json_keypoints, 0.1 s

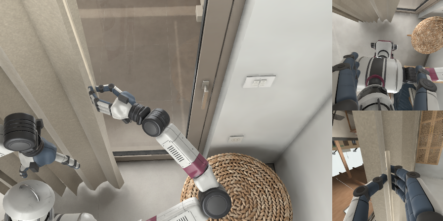R 565 -174 1362, 52 85 1, -85 53 0, 0, tips 0 -9 145, 23 6 147, 0 7 147, -23 6 147. L 314 -53 1350, 0 0 -100, 0 -100 0, 126, tips 0 76 145, 23 -74 147, 0 -74 147, -23 -74 147. Camera -32 -377 2272, 49 -3 -87, -5 -100 1
{"right": {"points": [502.4, -276.2, 1360.7, 573.9, -179.3, 1362.1, 556.9, -168.8, 1362.1], "thumb": [0.0, -9.0, 144.9], "index": [23.0, 6.2, 146.6], "middle": [0.0, 6.7, 147.0], "ring": [-23.0, 6.5, 146.9]}, "left": {"points": [314.1, -53.4, 1470.4, 314.1, -126.3, 1350.4, 314.2, 19.8, 1350.5], "thumb": [0.0, 75.8, 144.9], "index": [23.0, -74.1, 146.5], "middle": [0.0, -74.1, 146.5], "ring": [-23.0, -74.1, 146.5]}}

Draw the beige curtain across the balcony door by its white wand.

{"right": {"points": [495.5, -326.1, 1358.6, 574.4, -235.2, 1362.3, 558.1, -223.3, 1362.3], "thumb": [0.0, 6.0, 136.9], "index": [23.0, -4.9, 142.6], "middle": [0.0, -5.3, 142.9], "ring": [-23.0, -1.5, 142.9]}, "left": {"points": [314.0, -53.9, 1470.4, 314.1, -126.7, 1350.3, 314.1, 19.4, 1350.6]}}
